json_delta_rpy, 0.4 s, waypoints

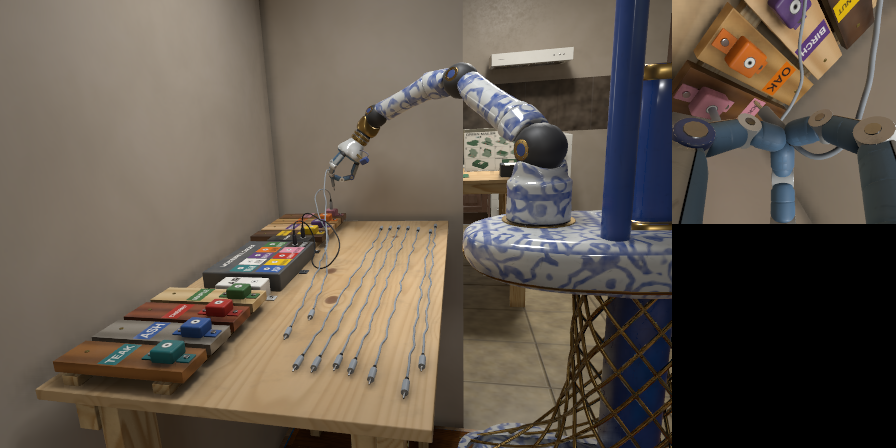R 650 -369 182, 61 14 -78, 75 22 62, 2, tips 0 -7 130, 9 4 133, -9 4 133. Base. Camera 244 1155 395, 25 -94 -23, -97 -24 -6

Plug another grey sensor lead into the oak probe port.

{"arm": {"position": {"x": 27.4, "y": 3.0, "z": -43.3}, "rotation": {"roll": 2.5, "pitch": -2.1, "yaw": -2.3}, "grip": 0.00, "thumb": {"thumb_x": 0.0, "thumb_y": 1.6, "thumb_z": -0.4}, "index": {"index_x": -7.5, "index_y": -2.9, "index_z": -5.0}, "middle": {"middle_x": 7.2, "middle_y": -2.6, "middle_z": -4.9}}, "base": {"forward": 0.1, "left": -0.1, "turn_left": 0.0}}
